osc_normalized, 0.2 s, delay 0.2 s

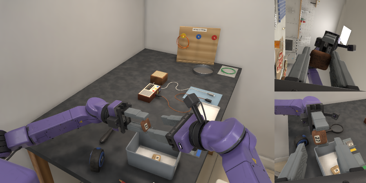R 455 -258 243, 40 82 -40, 92 -37 16, 52. L 486 -204 219, -23 -96 18, 4 17 98, 38. Camera -11 -361 655, 80 29 -53, 34 -94 0

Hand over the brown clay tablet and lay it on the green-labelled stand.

[0.038, 0.078, -0.044, 0.001, 0.002, 0.005, -0.11, 0.000, 0.000, 0.000, 0.000, 0.000, 0.000, 1.00]
